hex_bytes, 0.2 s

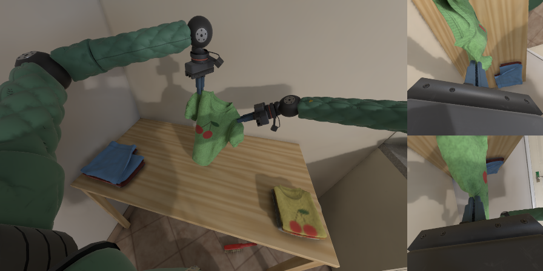R 171 389 556, -86 46 21, -22 3 -98, 2. L -16 263 595, -1 100 7, -76 4 -65, 2. Base. Camera 1554, 0 66 75, 100 0 0

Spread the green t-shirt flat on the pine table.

7C07AE74E8928CF7F7FFF7DC7AC8208297D46A9FFF800800800
